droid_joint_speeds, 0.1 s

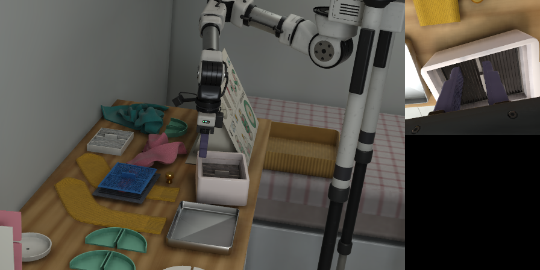R joints 6 102 -105 125 -89 70 -86, 477 319 122, 1 1 -100, 39 -92 -1, 28. Torso joints 674. Base. Camera -194 1901 870, 36 -85 -38, -90 -42 8

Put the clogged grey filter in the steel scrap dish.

[0.06, 0.09, 0.08, 0.53, -0.05, 0.00, 0.35, 0.74, 0.000, 0.000, 0.000, 0.00]
